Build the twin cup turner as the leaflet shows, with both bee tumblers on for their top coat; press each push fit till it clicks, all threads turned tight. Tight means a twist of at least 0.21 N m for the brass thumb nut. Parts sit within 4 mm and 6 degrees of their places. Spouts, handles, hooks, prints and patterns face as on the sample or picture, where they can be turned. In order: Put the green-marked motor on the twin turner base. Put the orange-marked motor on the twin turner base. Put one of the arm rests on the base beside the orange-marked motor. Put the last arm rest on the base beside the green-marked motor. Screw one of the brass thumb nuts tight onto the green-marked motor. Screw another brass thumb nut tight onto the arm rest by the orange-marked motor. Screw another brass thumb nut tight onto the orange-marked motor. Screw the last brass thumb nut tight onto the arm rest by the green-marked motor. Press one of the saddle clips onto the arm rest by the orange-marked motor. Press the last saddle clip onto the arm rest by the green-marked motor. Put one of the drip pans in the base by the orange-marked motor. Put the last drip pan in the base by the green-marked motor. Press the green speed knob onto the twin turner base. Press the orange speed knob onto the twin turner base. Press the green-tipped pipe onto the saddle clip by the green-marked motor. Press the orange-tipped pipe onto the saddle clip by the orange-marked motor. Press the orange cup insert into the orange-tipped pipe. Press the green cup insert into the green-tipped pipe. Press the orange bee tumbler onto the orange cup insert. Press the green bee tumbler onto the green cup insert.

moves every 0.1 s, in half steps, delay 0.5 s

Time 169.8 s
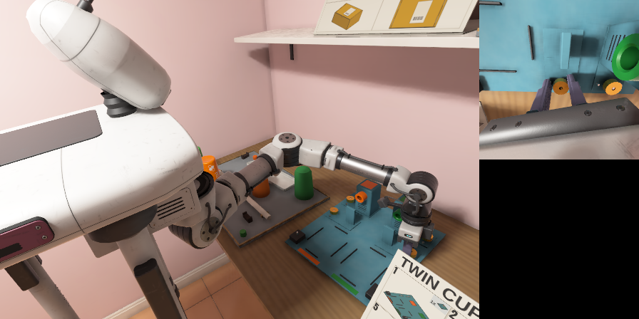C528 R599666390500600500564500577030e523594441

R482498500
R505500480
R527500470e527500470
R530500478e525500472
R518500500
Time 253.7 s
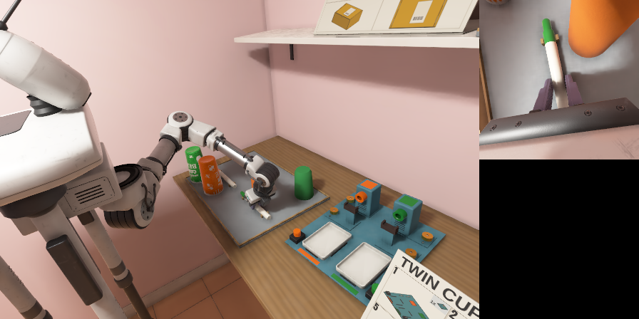C528 R491667468476587544587500549020e433578483

R501450496
R506426487
R514414478e502454483
R526412462e520452475
R538420445
R554436430499504501500
R566450420496512502500e572488465
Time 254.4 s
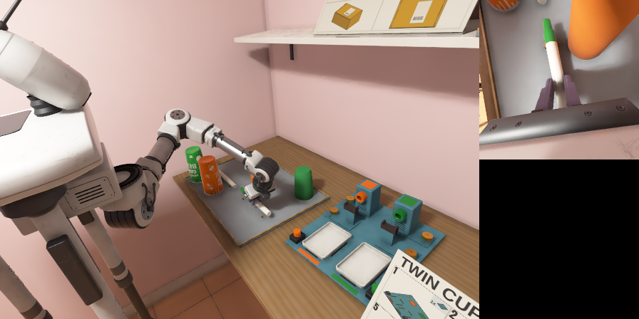C528 R492660468476587543587500549019e432576483

R576464418492526500500e569494465
R581472422489540498500e561502468
R585478429487550496500e554510473
R588480434487554496500e551512473
R591480437490554496500e551512470
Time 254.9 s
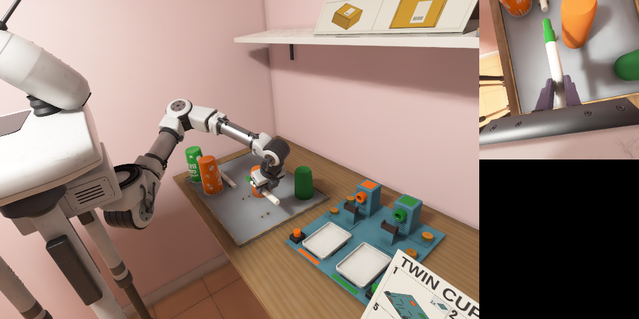C528 R502639454477587543588501547019e439566476

R593482438493554496500e549508466
R594484439496554496500e549508463
R594486442500556494500e547510462
R594488439501556493500e545510462
R593494438504554493500e547516459
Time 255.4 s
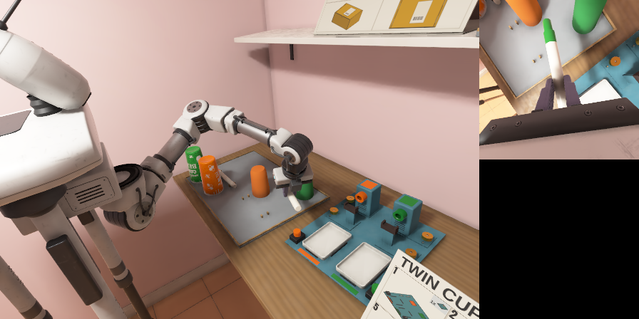C528 R524632434494592540600503508019e456567468

R588504431507554493500e547518456
R582516426507554493500e544516454
R574530424509552492500
R562544424511548491500
R550556435509534492500
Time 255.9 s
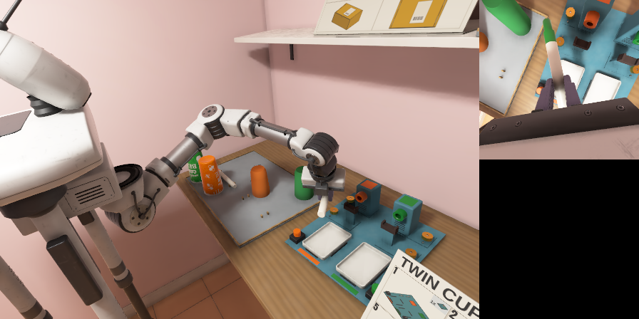C528 R549628417517592535591499458019e469569457

R535562451507520495500
R524558473e520528478
R514546491e511518488
R506524500
hold
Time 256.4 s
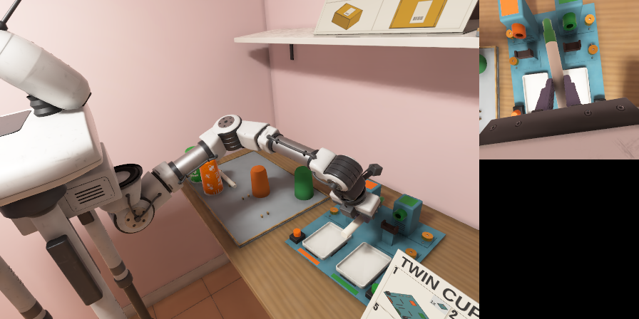C528 R569636397538588529562499422019e481575445

hold
R500500500
hold
R501502501
R504504504497502500500
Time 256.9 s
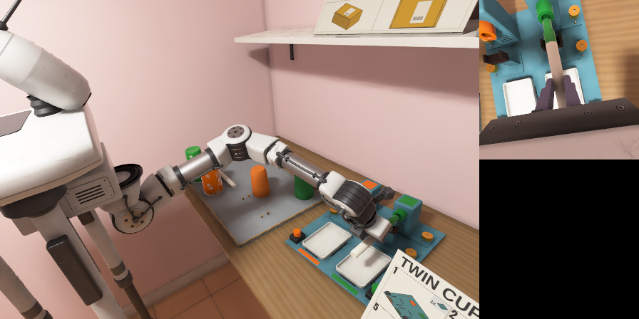C528 R573647392540587529558500419019e487582439

R506506505
R507504507
R507502507
R509500505
R509500505
R509500505
R510500506
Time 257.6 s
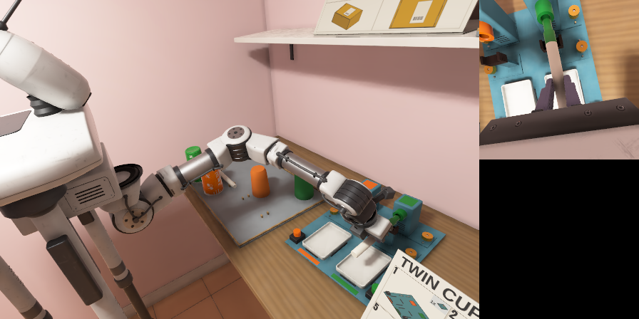C528 R574648393541587528557499418019e487583440

R512502508
R510500506
R507500507
R510500506
R510500506
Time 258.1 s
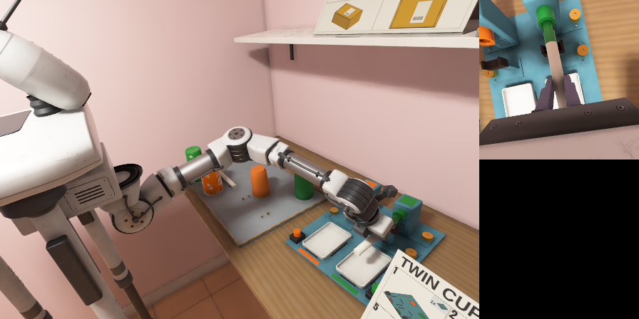C528 R577648395540587528558500418019e487584440

R509500505
R509500508501500499500
hold
R509500505
hold
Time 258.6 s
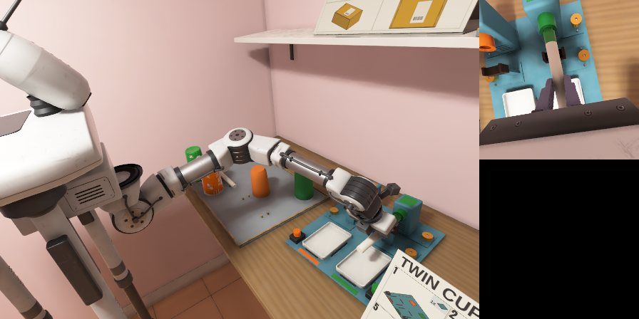C528 R579648397540587528557499418019e487585439

hold
R506500503500500500500
R501500501500500500517
R500500500
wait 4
R499478501
